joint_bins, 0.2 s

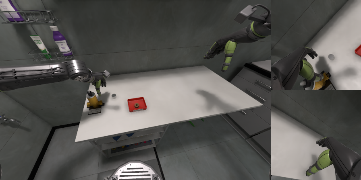R joints 100 66 -59 99 -99 98 -151, 475 -364 306, 0 0 -100, 100 0 0, 96, tips 15 -12 123, 21 106 124, 4 106 125, -13 107 122, -28 104 102. L joints 113 50 -113 113 67 -63 68, 514 196 113, -1 1 -100, -100 4 1, 68, tips 15 -5 124, 24 -88 126, 6 -88 125, -10 -40 65, -21 -39 59. Torso joints 305. Camera 104 -2 494, 72 -1 -69, -2 -100 0

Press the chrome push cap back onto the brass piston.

128 129 128 129 128 128 128 255 128 128 128 128 128 128 128 128 128 128 128 128 128 128 128 113 108 122 116 111 137 148 180 128 128 128 128 128 128 128 128 128 128 128 128 128 128 128 129
